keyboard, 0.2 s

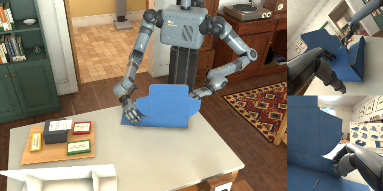R -17 975 1138, 59 73 -34, -13 -32 -94, 0, tips 17 38 123, 24 52 125, 6 51 122, -13 48 120. L 285 935 1222, -42 87 -25, 76 49 43, 92, tips 16 7 124, 29 -101 125, 6 -101 125, -13 -40 67. Base. Camera 1829, 1 58 81, 100 -1 0

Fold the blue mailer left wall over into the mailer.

L> a2 f1 w6 q8 l1 x1
